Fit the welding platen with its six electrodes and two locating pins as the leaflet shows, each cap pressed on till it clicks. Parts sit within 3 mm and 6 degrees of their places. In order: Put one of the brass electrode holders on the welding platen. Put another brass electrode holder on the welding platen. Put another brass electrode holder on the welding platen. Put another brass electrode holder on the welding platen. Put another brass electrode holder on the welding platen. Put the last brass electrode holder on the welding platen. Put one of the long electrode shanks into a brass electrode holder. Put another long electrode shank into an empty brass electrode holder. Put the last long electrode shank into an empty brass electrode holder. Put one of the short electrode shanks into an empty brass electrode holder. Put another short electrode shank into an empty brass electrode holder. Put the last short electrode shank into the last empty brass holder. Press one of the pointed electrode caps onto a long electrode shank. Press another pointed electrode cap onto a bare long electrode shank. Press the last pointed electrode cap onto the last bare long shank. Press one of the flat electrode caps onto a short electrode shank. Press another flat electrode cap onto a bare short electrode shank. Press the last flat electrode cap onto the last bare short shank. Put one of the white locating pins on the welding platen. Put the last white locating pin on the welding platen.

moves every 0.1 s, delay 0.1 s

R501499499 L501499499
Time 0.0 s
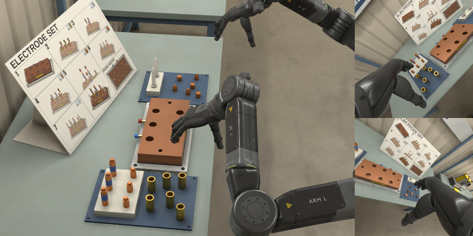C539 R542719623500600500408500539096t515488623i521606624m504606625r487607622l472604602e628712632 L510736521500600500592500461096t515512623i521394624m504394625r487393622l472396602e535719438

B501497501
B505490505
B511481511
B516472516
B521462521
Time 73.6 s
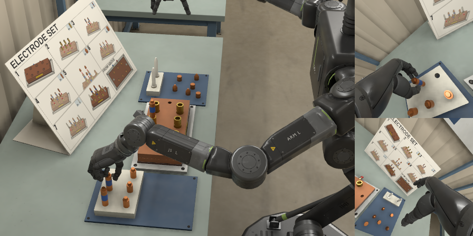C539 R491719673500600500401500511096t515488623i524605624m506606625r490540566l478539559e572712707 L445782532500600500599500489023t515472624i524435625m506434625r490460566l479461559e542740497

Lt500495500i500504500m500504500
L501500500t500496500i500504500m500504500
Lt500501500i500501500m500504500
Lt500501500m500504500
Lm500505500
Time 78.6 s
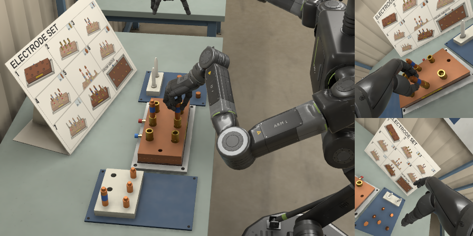C539 R491719673500600500401500511096t515488623i524605624m506606625r490540566l478539559e572712707 L496768599497600501599503489010t514466624i524440625m506442625r490457556l478458551e536744520

L501502499t500501500i500499500m500499500
Lt500501500
Lt500502500i500498500m500498500
Lt500502500i500498500m500497500
Lt500504500i500496500m500495500r500500501
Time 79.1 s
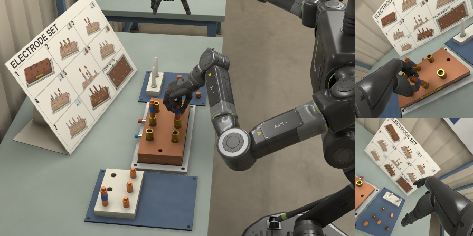C539 R491719673500600500401500511096t515488623i524605624m506606625r490540566l478539559e572712707 L496769599497600501599503489015t514469624i524437626m506440625r490457556l478458551e536744520

Lt500505500i500495500m500492500r500503503l500501501
Lt501504500m500494501r500502506l501502505
Li499498500r500501504l500502504
L501495499r500500503
L501487499r500499504l501502503
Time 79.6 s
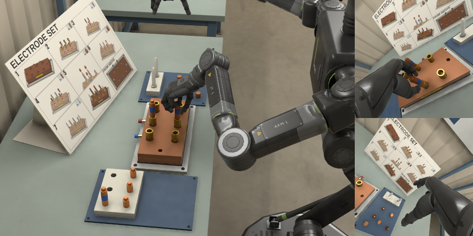C539 R491719673500600500401500511096t515488623i524605624m506606625r490540566l478539559e571712707 L496768599497600501599503489026t515473624i524432626m506432626r490459561l478461555e536744520

L501476499l501501503
L501467498
L495464489r500500502l500500501e493480496
L484468473l500500501e495480482
L474478459e500485470
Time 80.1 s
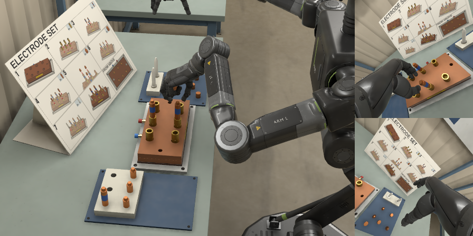C539 R491719673500600500401500511096t515488623i524605624m506606625r490540566l478539559e571712707 L494754594497600501599503489026t515474624i523432626m506432626r490459565l479462558e534736518

L469488451500500499500r500501501l500499501
L468495449
L468499450
L469502451500500500500
L469504451
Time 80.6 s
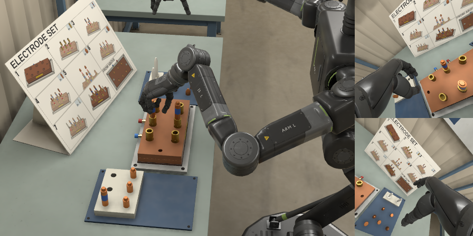C539 R491719673500600500401500511096t515488623i524605624m506606625r490540566l478539559e571712707 L477751570498600501599502489026t515474624i523432626m506432626r490460566l479461559e538734501

L469506451499500499500
L470506451
L469508451e508495482
L469510451
L470511452500500500500
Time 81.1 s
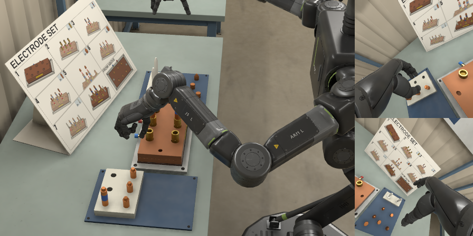C539 R491719673500600500401500511096t515488623i524605624m506606625r490540566l478539559e572712707 L461756545499600500599501488026t515474624i523432626m506432626r490460566l479461559e542732491

L470513452
L471516454
L472518456
L476519462
L480519467
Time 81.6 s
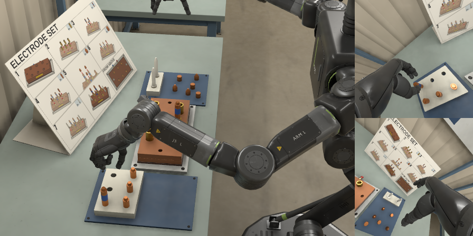C539 R491719673500600500401500511096t515488623i524605624m506606625r490540566l478539559e572712707 L447764522500600501599500488026t515474624i523432626m506432626r490460566l479461559e543732491

L486518478
L495513493
L502508502
hold
hold
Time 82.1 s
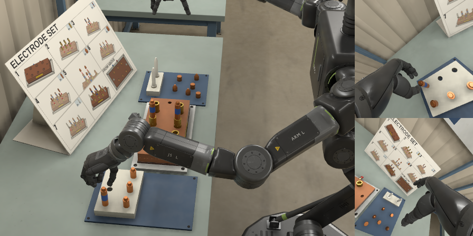C539 R491719673500600500401500511096t515488623i524605624m506606625r490540566l478539559e572712707 L443771517500600501599500488026t515474624i523432626m506432626r490460566l479461559e542734492

hold
hold
L501506500
L501513500499499500500
L501519500
L501518500500500500500
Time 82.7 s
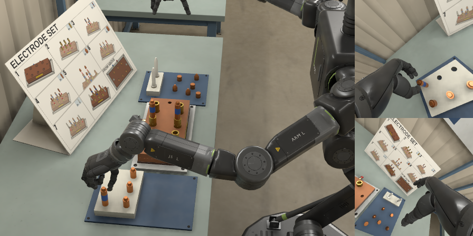C539 R491719673500600500401500511096t515488623i524605624m506606625r490540566l478539559e572712707 L443774517500600500599500489026t515474624i523432626m506432626r490460566l479461559e543736493

L502518500
L501514500t500497500i500504500m500504500
L501511500t500495500i500507500m500506500
L501507500t500495500m500506500
Lt500495500i500507499m500506499
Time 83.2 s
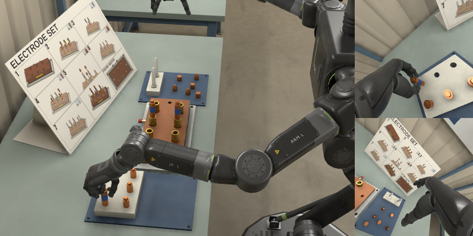C539 R491719673500600500401500511096t515488623i524605624m506606625r490540566l478539559e572712707 L443783517500600500599500489019t515470624i523437626m506436626r490460566l479461559e543739494

Lt500496500i500507499m500506499
Lt500501500i500502500m500506500
Lt500498500m500501500
Lt501491497i499504498m500502498r500500499
Lt501484495i499506497m500504497r500500497l501500497
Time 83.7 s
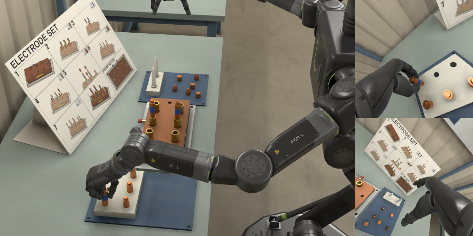C539 R491719673500600500401500511096t515488623i524605624m506606625r490540566l478539559e572712707 L443783517500600500599500489014t515470625i524440626m506441626r490460566l479461559e543739494

hold
Li499507498m499505498r500500497
Lt501488497m499506498r500500497l501500498
L501494500l500500498
L501487500r500500497l500500498
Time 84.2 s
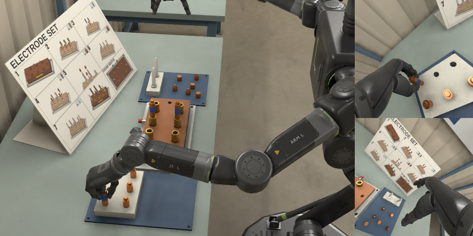C539 R491719673500600500401500511096t515488623i524605624m506606625r490540566l478539559e572712707 L443783517500600500599500489011t515467624i524440626m506442625r491460562l479461556e543739493

L501476501t502488496r499500497l500500498e497488496
L502465503t502487496i498508497l500499498
L507458511t502485495i498509497m500506497r500499497l500499498
L512456524t502484495i498510497m500507497r500499498
L518461536t502483494m500507496l500499499
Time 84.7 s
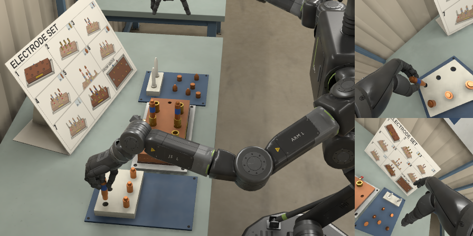C539 R491719673500600500401500511096t515488623i524605624m506606625r490540566l478539559e572712707 L445769519500600500599500489011t515467624i524440626m506442625r490460558l479460552e542733491

L522468545501500500500i498510496r500499499l500499499
L524475549
L525480552501500501500
L525484552m500507497r499499499l500499499
L526488553e491499518
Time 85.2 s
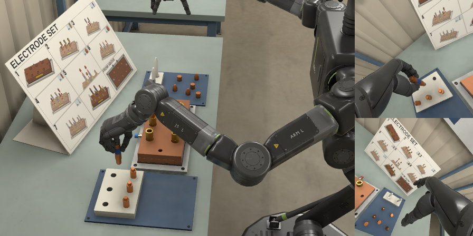C539 R491719673500600500401500511096t515488623i524605624m506606625r490540566l478539559e571712707 L455756543498600501599502489010t515467624i524440625m506442625r490459557l478459551e540732495

L525492552e491499520
L525495552501500500500e491501522
L525499551
L524502548
L522508544
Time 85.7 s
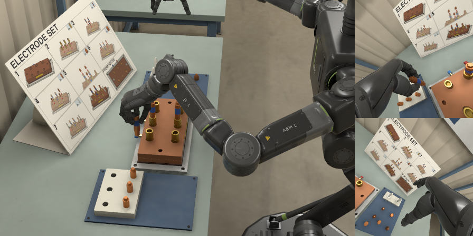C539 R491719673500600500401500511096t515488623i524605624m506606625r490540566l478539559e571712707 L468754570498600502599502489010t515467624i524440625m506442625r490458556l478458551e536734507

L519513538
L513514525
L506512508
L501507498
L500503495
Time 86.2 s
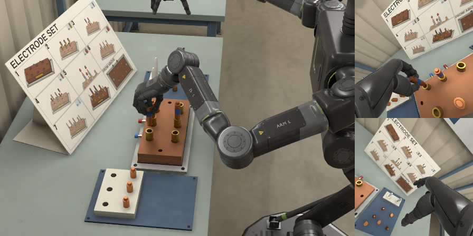C539 R491719673500600500401500511096t515488623i524605624m506606625r490540566l478539559e571712707 L474761583498600501599502489010t515467624i524440625m506442625r490458556l478458551e535738513

hold
L501498499
hold
hold
L501501499500501501500
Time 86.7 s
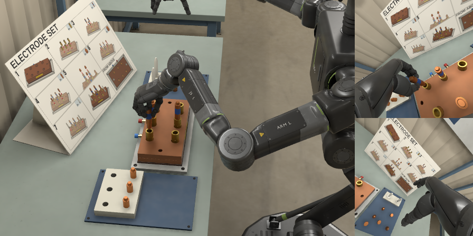C539 R491719673500600500401500511096t515488623i524605624m506606625r490540566l478539559e572712707 L473761583498600501599502489010t515467624i524440625m506442625r490458556l478458551e535738513

L501503498499501501500
L501505498
L501504498
L501504499
L501503499
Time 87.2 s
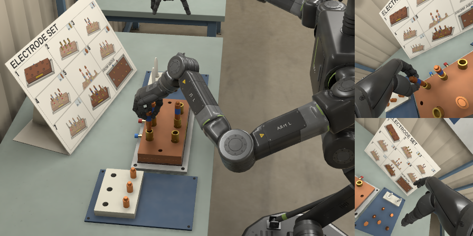C539 R491719673500600500401500511096t515488623i524605624m506606625r490540566l478539559e572712707 L473764583498600500599502488010t515467624i524440625m506442625r490458556l478458551e536739512

L501503499
L501503499
L501504499
L501504499
L501504499
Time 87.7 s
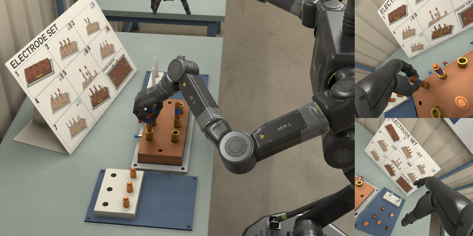C539 R491719673500600500401500511096t515488623i524605624m506606625r490540566l478539559e572712707 L473767583498600500599502488010t515467624i524440625m506442625r490458556l478458551e536741512

L501504499t501488496i498508497m500505497r500499500
L501503499t500496499i499503499m500502499
L501501499t500501500i500499500m500499500r500501500
Lt500501500i500498500m500499500r500501500
Lt500501500i500498500m500498500
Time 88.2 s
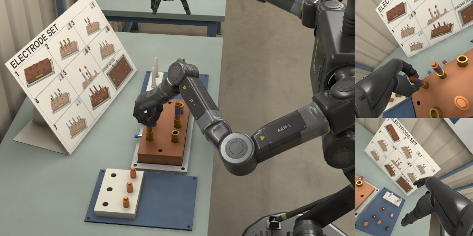C539 R491719673500600500401500511096t515488623i524605624m506606625r490540566l478539559e571712707 L473769583498600501599503488013t515468624i524439626m506441625r490458556l478458550e537741512

Lt500502500i500498500m500498500
Lt500505500i500495500m500493500r500500501l500501501
Lt500505500i500495500m500493500r500501504l501503503
Lt500503500l500501504
Lm500498500r500501507l501502504
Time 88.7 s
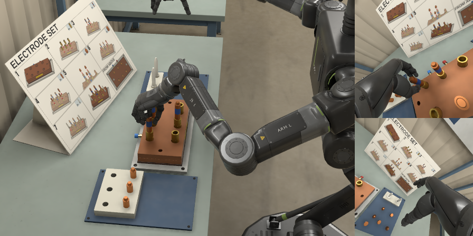C539 R491719673500600500401500511096t515488623i524605624m506606625r490540566l478539559e571712707 L473769583497600501599503488025t515473624i524434625m507433625r490459558l478460552e537741512

L501494498l501501505
L501486498r500500504
L501476498r500500502l500500503e495486500
L501469497r500500502
L496471484l500500502
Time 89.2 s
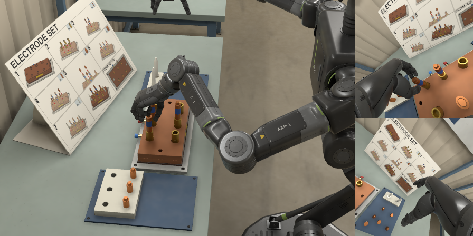C539 R491719673500600500401500511096t515488623i524605624m506606625r490540566l478539559e572712707 L473762582497600501599503488026t515474624i524433626m507432625r490460565l479461558e535737512

L491481468500500499500
L487496456
L486511453500500499500
L487522454
L487526457500500499500
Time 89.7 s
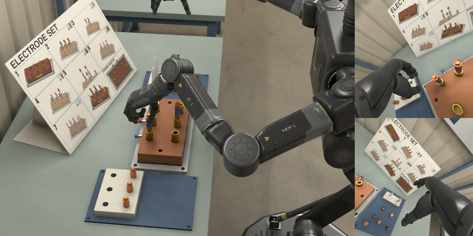C539 R491719673500600500401500511096t515488623i524605624m506606625r490540566l478539559e572712707 L468759565499600500599501488026t515474624i524433626m507432625r490460566l478461560e539737500

L489529461
L490530463e512507481
L491528468e511506484
L493525474
L497519486
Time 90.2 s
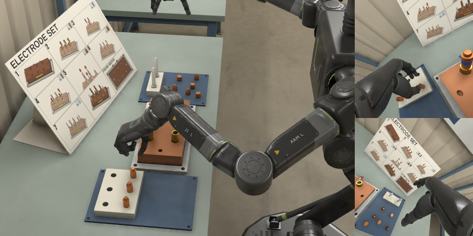C539 R491719673500600500401500511096t515488623i524605624m506606625r490540566l478539559e572712707 L462774547500600500599500488026t515474624i524433626m507432625r490460566l478461560e545741491

L500512497
L502506503
hold
hold
hold
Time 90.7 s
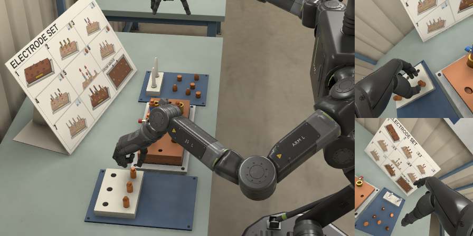C539 R491719673500600500401500511096t515488623i524605624m506606625r490540566l478539559e571712707 L462779545500600500599500488026t515474624i524433626m507432625r490460566l478461560e546742491

L501507499
L502515499499500500500
L502520500
L501518500t500497500i500503500m500502500
L501515500t500495500i500506500m500505500
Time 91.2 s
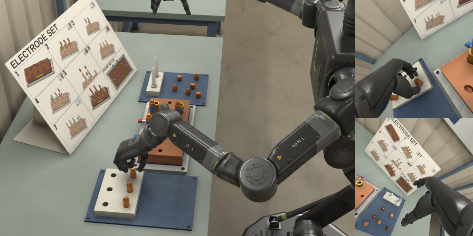C539 R491719673500600500401500511096t515488623i524605624m506606625r490540566l478539559e571712707 L462786545500600500599500488025t515473624i524433626m507433625r490460566l478461560e547745492

L501510499t500495500
Lt500495500i500506500m500505500
Lt500495500i500506500m500505500
Lt500500499i500506500m500505500
Lt500501499i499501499m500502500
